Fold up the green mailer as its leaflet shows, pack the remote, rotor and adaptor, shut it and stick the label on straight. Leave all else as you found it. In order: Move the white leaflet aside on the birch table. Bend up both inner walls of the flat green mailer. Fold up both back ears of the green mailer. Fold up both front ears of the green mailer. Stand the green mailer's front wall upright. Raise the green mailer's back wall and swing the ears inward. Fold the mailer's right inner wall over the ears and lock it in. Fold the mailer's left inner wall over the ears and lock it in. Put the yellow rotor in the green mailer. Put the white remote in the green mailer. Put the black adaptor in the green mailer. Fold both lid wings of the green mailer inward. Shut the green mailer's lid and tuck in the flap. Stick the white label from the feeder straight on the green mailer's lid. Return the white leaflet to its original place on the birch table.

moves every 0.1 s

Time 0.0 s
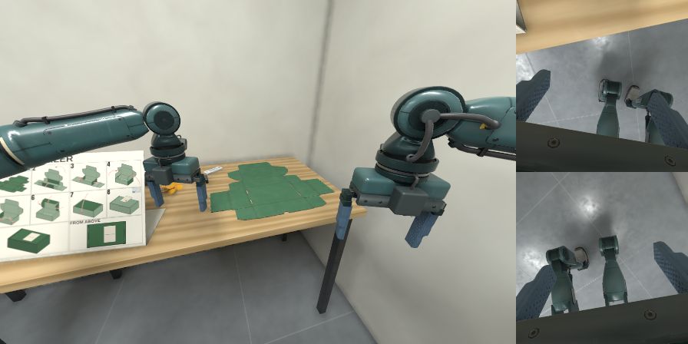C525 R553563308500600499599500485110e614518266 L450568340500600500599500485110e392525293 E509525

hold
E510502
E535506
E568513
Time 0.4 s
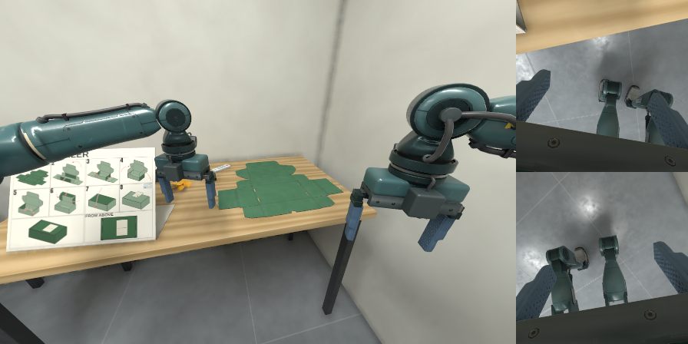C526 R559562303500600499597500477110e617517257 L459568343500600500597500477110e398524301 E514526

E597518
E610520
E605519
E580515
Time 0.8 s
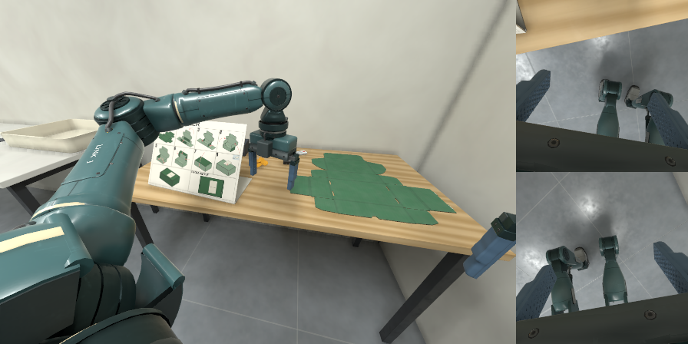C530 R584561274500600499581500441110e620516209 L508566350500600500581500441110e435523335 E536530

hold
hold
hold
hold
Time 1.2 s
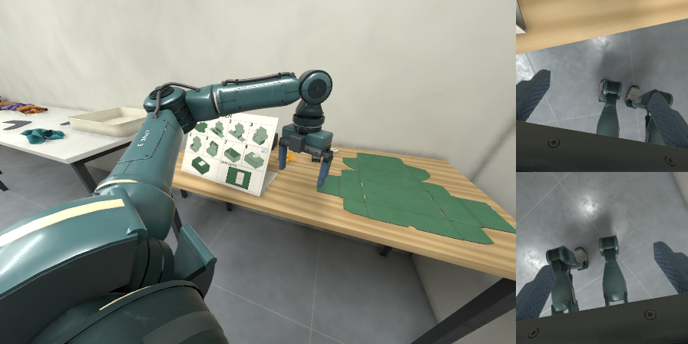C532 R591560260500600499571500429110e616515191 L528565347500600500570500429110e454522344 E546532

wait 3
R500499500 L500499500
R500493500e500493500 L500493500e500493500
R500484500e500484500 L500484500e500484500
R500478500e500479500 L500477500e500479500
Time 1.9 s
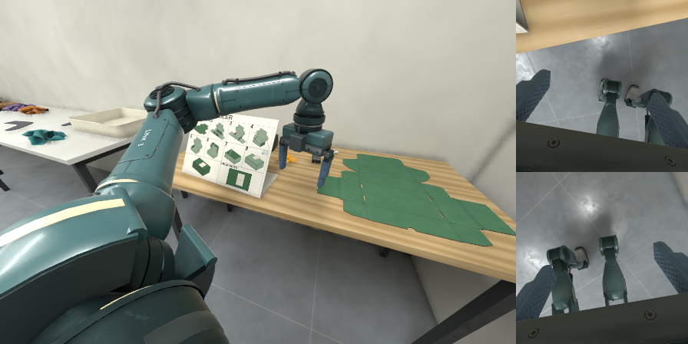C532 R591559260500600499570500429110e615514190 L528565347500600500570500429110e453520344 E546532

R500475500e499478500 L500475500e501478500
R500476500e499479500 L500477500e501479500
R500480500e500480500 L500480500e500480500
R500486500e501482500 L500486500e499482501
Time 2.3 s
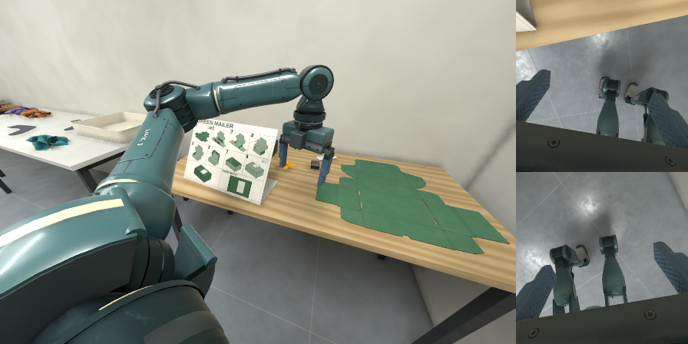C532 R591558261500600500570500429110e615514191 L528564347500600500570500429110e454521344 E546532

Re501490500 Le499490501
hold
hold
R500499500
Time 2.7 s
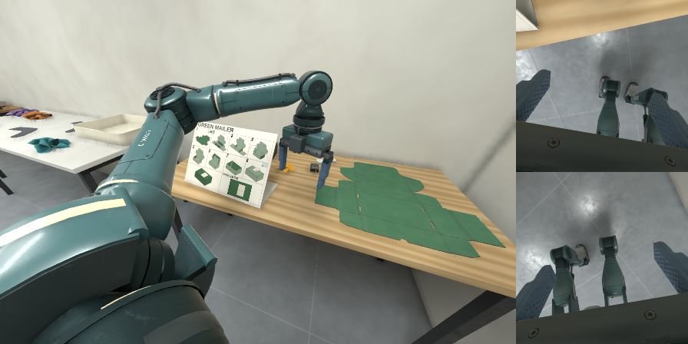C532 R591560260500600499571500429110e616515190 L528566347500600500570500429110e453522344 E546532

hold
R502501499500500500460 L502499499499501500465
R509505494500500500460 L506496497497507499500
R517510487500500500460 L512493493494513498500
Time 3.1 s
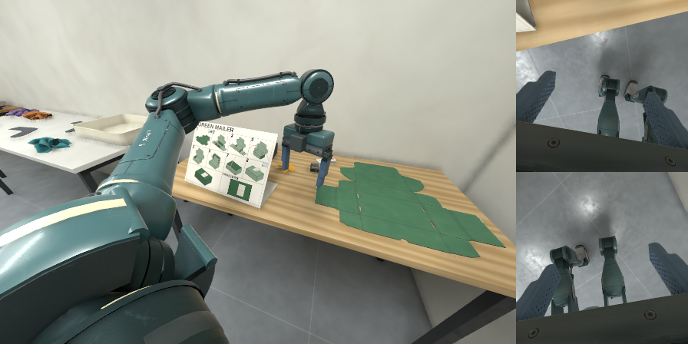C532 R592560260500600499571500429100e616516189 L528565347500600499569499428099e455522344 E546532

R526514481500500500460 L518490490490519497500
R532518477500500500463 L522488488488524496500
R534519475 L524487487487526494500
R532517477e499514472 L524486486487526493500
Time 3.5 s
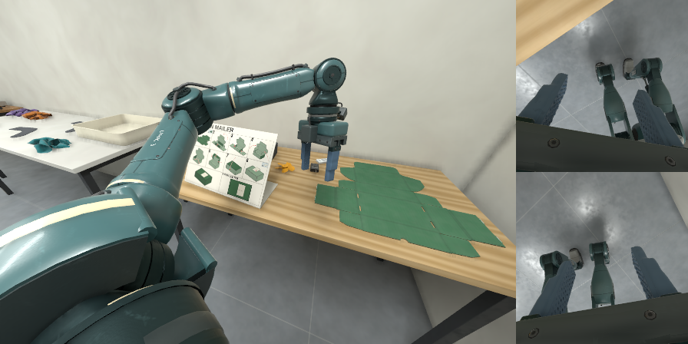C532 R605568250500600500571500429059e618524177 L538560342504598481539481410075e463522345 E546532

R525514482 L523486487488525492500
R517509488 L524486487488525490500e524500498
R508504494 L523486487488525489500
L523485487488524489500
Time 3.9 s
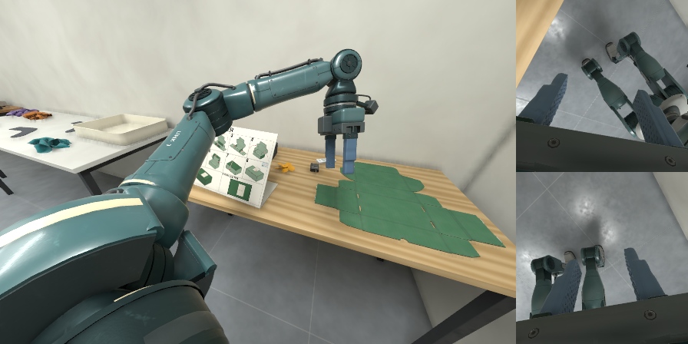C532 R613572244499600500571500429049e617527170 L548554336506592461499461408075e474523345 E546532

L523486487488523487500
L524486487488523485500
L523486488488522485500
L522486489489520485500
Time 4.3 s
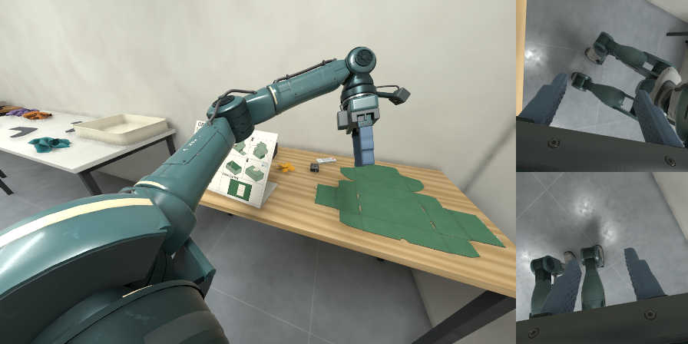C532 R613572244500600500571500429049e617527170 L559547331507582443459450424075e487526342 E546532

L517489491491515488500
L511492494494510492500
L505496497497505496500
hold
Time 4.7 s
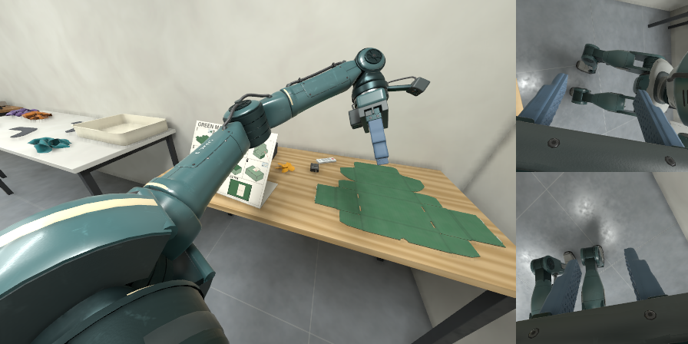C532 R613572244500600500571500429049e617527170 L564544328507575434441450437075e494528340 E546532

hold
hold
E491502
E466507
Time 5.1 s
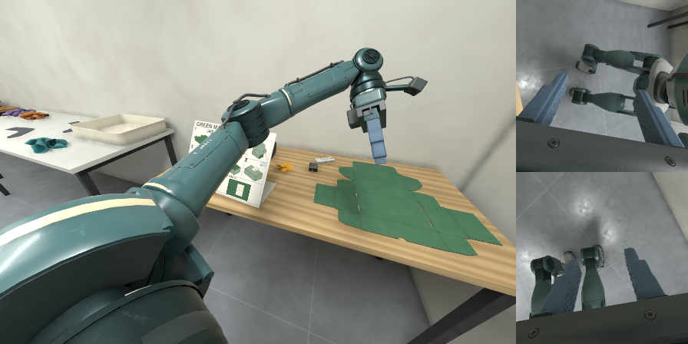C532 R613572247500600500572500431049e618527173 L562544329508575434442450436075e491528340 E545532

E433514
E402520
E384524
E383524
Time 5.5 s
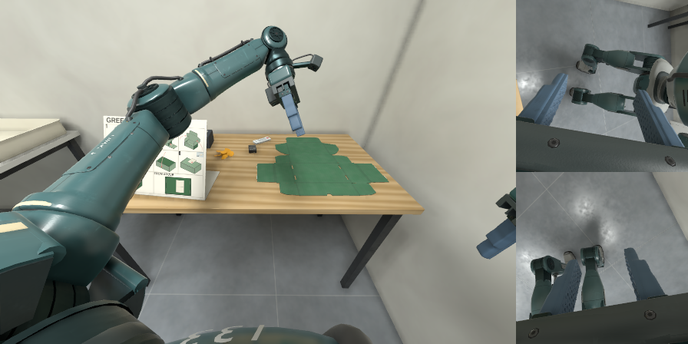C537 R595570291500600499594500465049e630525225 L516542346534575443473450418075e447526328 E521537

E401520
E433514
hold
hold
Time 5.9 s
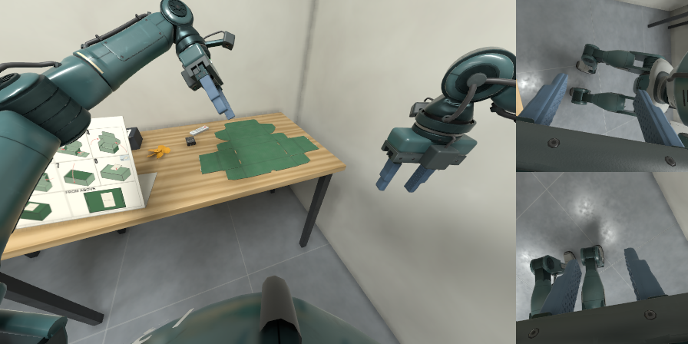C541 R573569316500600499600500493049e625524262 L481540346549575455497450414075e420524309 E504540

hold
hold
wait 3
B500501500
B502503501
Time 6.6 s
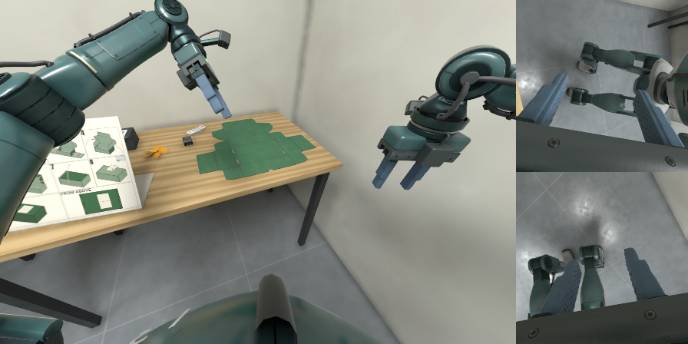C541 R572569316500600499600500494049e625523263 L480540346549575455498450414075e420524308 E504540

B503507503
B504510504
B506513505
B507516507
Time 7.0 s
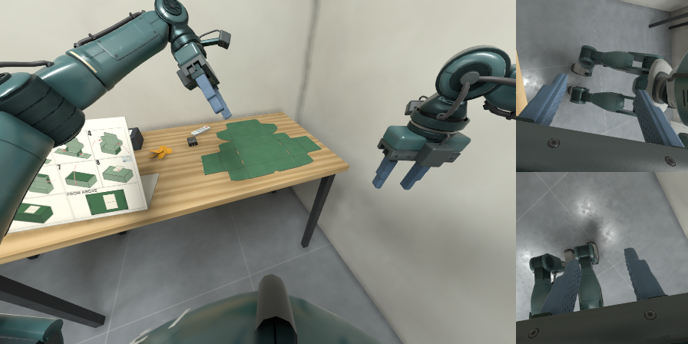C541 R572569316500600500600500494049e625524263 L480540346549575455498450414075e420524308 E504540

B508520508
B510522509
B511525509
B512527510
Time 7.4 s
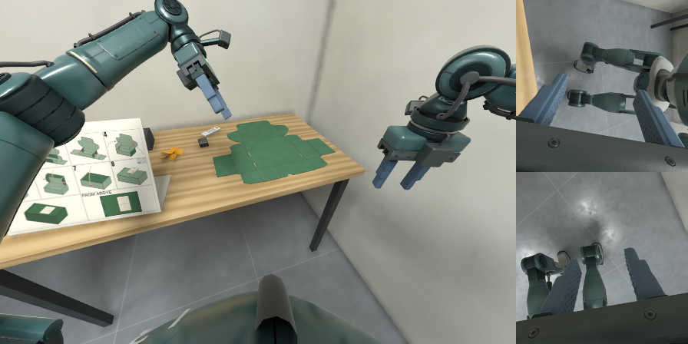C541 R572569316500600499600500494049e624523263 L480540346549575455498450414075e419524308 E504540

B512529511
B513531513
B514533513
B515535514
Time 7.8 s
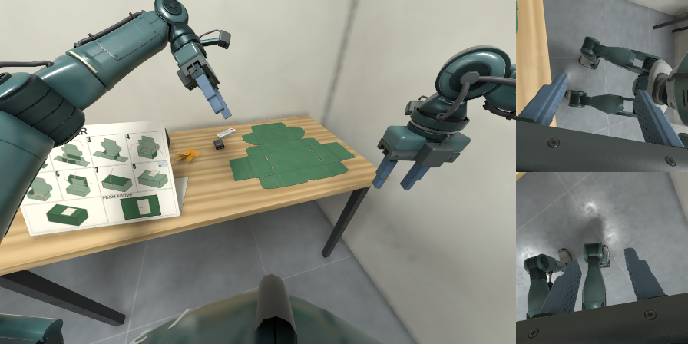C541 R572569316500600499600500494049e627523262 L480540346549575455498450414075e422524308 E504540

B516536514
L500500500 B516537515
B516538515
B516539515
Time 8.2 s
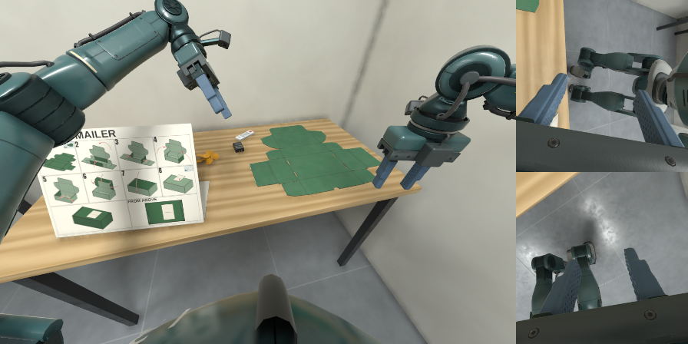C541 R573569316500600499600500494049e627523262 L480540346549575455498450414075e422524308 E504540

B517539515
B517540516
B517539516
B516538515
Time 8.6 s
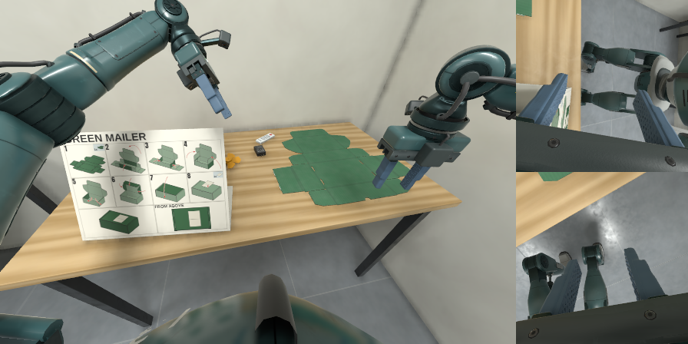C541 R573569316500600499600500494049e627523262 L480540346549575455498450414075e422524308 E504540

B516538515
B516537514
B515535514
B514534513
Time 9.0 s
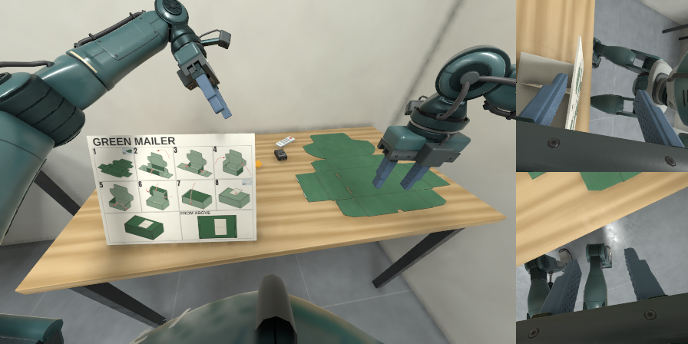C541 R573569316500600499600500494049e627523262 L480540346549575455498450414075e422524308 E504540

B514532513
R500500500 B513531512
B512528511
B511526510
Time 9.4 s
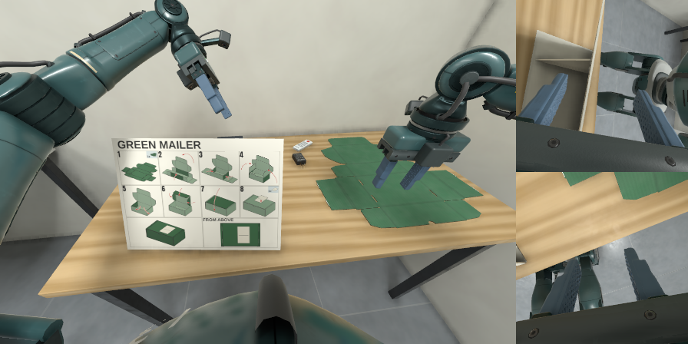C541 R573569316500600499600500494049e626523262 L480540346549575455498450414075e421524308 E504540

B510523509
B509521508
B508518507
B507515506
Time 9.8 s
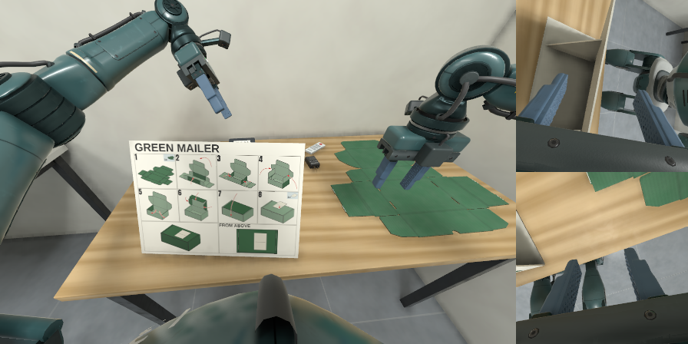C541 R573569316500600499600500494049e626523263 L480540346549575455498450414075e421524308 E504540

B505511505
B504508504
B502506502
hold
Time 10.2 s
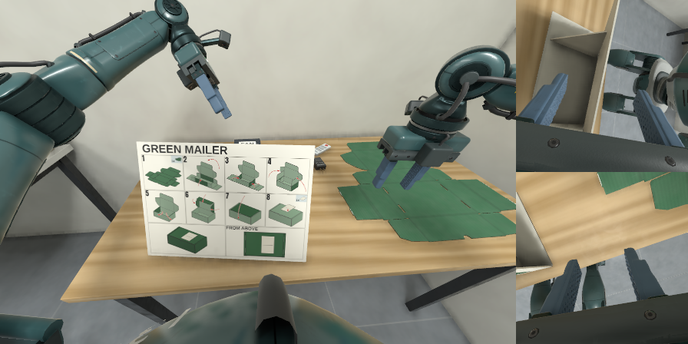C541 R573569316500600499600500494049e625523263 L480540346549575455498450414075e420524308 E504540

hold
hold
hold
hold
hold
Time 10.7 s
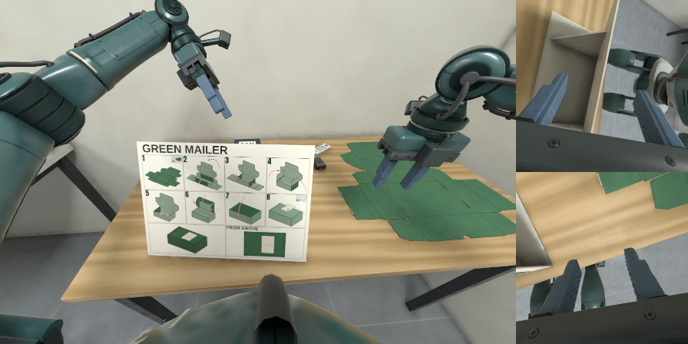C541 R573569316500600499600500494049e625523264 L480540346549575455498450414075e420524308 E504540

hold
L500512492500500500465
L499524484500501500500
L498529482
